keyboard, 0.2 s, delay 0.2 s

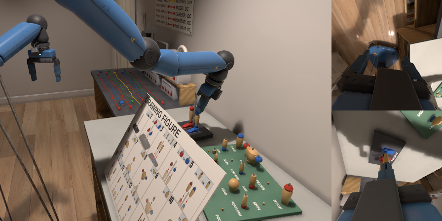R 153 421 961, -28 94 20, -57 0 -82, 5. L -506 344 1070, 0 100 0, 100 0 -1, 94. Base. Camera 1325, 1 41 91, 100 -3 0

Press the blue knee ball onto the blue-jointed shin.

R> f4 x5
